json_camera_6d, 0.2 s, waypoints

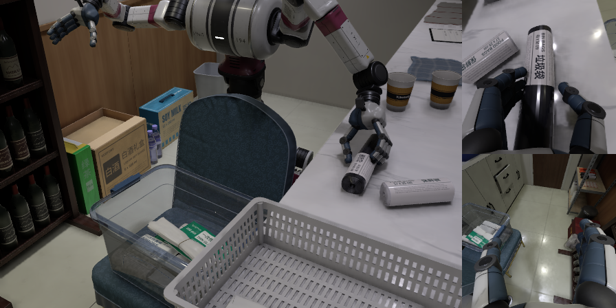R -538 -390 1581, -25 86 -44, -97 -20 17, 126, tips 0 -75 145, 23 74 147, 0 74 147, -23 74 147. L 348 7 1209, -15 94 -30, -83 4 56, 54, tips 0 43 145, 23 -28 147, 0 -29 147, -23 -32 147. Camera 1554, -1 -86 -50
{"right": {"position": [-0.538, -0.390, 1.581], "rotation": [-0.056, -0.469, -0.881, -0.966, -0.197, 0.166], "gripper": 0.126, "thumb": [0.000, -0.075, 0.145], "index": [0.023, 0.074, 0.147], "middle": [0.000, 0.074, 0.147], "ring": [-0.023, 0.074, 0.147]}, "left": {"position": [0.348, 0.007, 1.209], "rotation": [-0.540, -0.334, -0.773, -0.828, 0.043, 0.559], "gripper": 0.054, "thumb": [0.000, 0.043, 0.145], "index": [0.023, -0.028, 0.147], "middle": [0.000, -0.029, 0.147], "ring": [-0.023, -0.032, 0.147]}}

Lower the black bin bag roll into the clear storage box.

{"right": {"position": [-0.538, -0.390, 1.581], "rotation": [-0.056, -0.469, -0.882, -0.966, -0.197, 0.166], "gripper": 0.126, "thumb": [0.000, -0.075, 0.145], "index": [0.023, 0.074, 0.147], "middle": [0.000, 0.074, 0.147], "ring": [-0.023, 0.074, 0.147]}, "left": {"position": [0.346, 0.015, 1.209], "rotation": [-0.538, -0.334, -0.774, -0.828, 0.040, 0.559], "gripper": 0.031, "thumb": [0.000, 0.031, 0.145], "index": [0.023, -0.022, 0.147], "middle": [0.000, -0.023, 0.147], "ring": [-0.023, -0.032, 0.146]}}
